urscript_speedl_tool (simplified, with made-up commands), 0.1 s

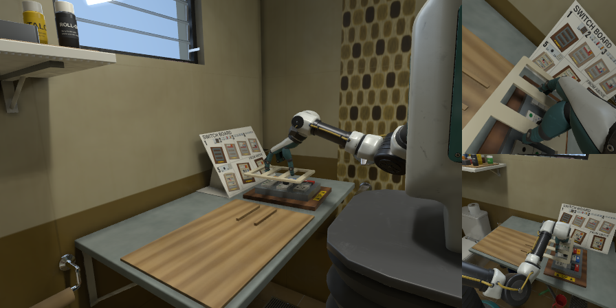R 182 268 1041, 0 100 0, -83 0 56, 87, tips 15 -3 125, 23 100 126, 6 99 125, -10 42 56, -22 42 51. Base. Camera 393, -1 18 98, 100 4 0

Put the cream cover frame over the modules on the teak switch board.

speedl(in_tool([-0.201, -0.002, 0.000, 0.04, 0.04, -0.05]), a=5)
rq_move(62)
set_thumb([0.000, 0.000, 0.000])
set_index([0.000, 0.000, 0.000])
set_middle([0.000, 0.000, 0.000])
set_ring([0.000, 0.000, 0.000])
set_little([0.000, 0.000, 0.000])
set_base([0.000, 0.000, 0.00])
